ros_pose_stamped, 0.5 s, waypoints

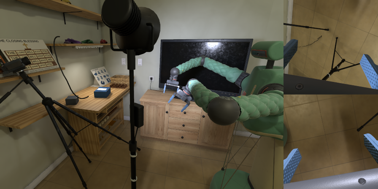R 714 -216 1003, 14 33 -93, 99 -6 13, 110. L 663 88 1001, 53 0 -85, -85 1 -53, 110. Base. Camera 702 1197 1458, 19 -93 -32, -98 -20 0
right_pose: {position: {x: 0.7138, y: -0.2160, z: 1.0025}, orientation: {x: -0.707, y: -0.683, z: -0.169, w: 0.071}}
right_gripper: {position: 0.1098}
left_pose: {position: {x: 0.6632, y: 0.0883, z: 1.0012}, orientation: {x: -0.676, y: 0.683, z: -0.194, w: 0.196}}
left_gripper: {position: 0.1098}
base: {forward: 0.0000, left: 0.0000, turn_left: 0.000}

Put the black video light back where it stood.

right_pose: {position: {x: 0.7148, y: -0.2158, z: 1.0018}, orientation: {x: -0.707, y: -0.683, z: -0.169, w: 0.072}}
left_pose: {position: {x: 0.6642, y: 0.0884, z: 1.0005}, orientation: {x: -0.676, y: 0.683, z: -0.194, w: 0.196}}
base: {forward: -0.0796, left: 0.0974, turn_left: -0.047}
